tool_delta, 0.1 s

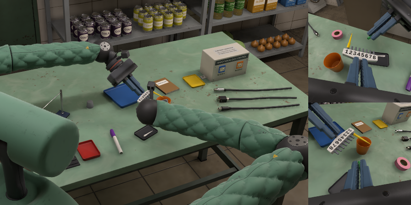R 57 1015 1419, 12 52 84, 94 -32 6, 5. L -5 1001 1505, 71 57 -41, -63 26 -73, 6. Camera 1128, 3 57 82, 100 -5 0

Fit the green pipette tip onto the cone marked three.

R504509498511505485498 L501499499500500500494
